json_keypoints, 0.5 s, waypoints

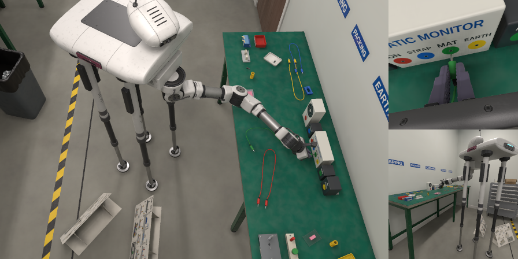R 983 183 843, 56 39 -73, 56 -83 -1, 11. Base. Camera 799 -817 2375, -23 46 -86, 86 51 3
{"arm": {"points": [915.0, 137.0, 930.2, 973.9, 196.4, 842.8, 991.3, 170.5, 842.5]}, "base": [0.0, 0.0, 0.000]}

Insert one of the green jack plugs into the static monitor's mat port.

{"arm": {"points": [924.8, 145.3, 930.0, 987.7, 198.6, 842.2, 999.0, 181.5, 842.3]}, "base": [-0.1, -0.2, 0.000]}
